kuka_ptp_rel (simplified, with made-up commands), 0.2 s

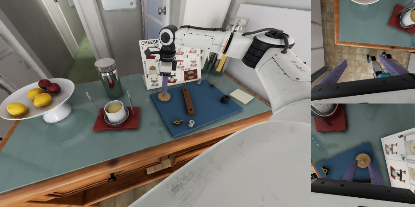R joints 97 52 -96 84 94 -90 -19, 522 -330 74, 0 0 -100, 77 -63 0, 43. L joints -22 125 45 118 -53 89 -132, 347 272 229, 0 0 -100, 0 -100 0, 128. Torso joints 386. Base. Head -31 46. Camera 139 -41 456, 59 -36 -72, -52 -86 0

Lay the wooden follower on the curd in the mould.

R: PTP_REL {A1 -0.16, A2 0.04, A3 -0.03, A4 0.05, A5 -0.09, A6 0.18, A7 0.25}
R: GRIP(41.3)
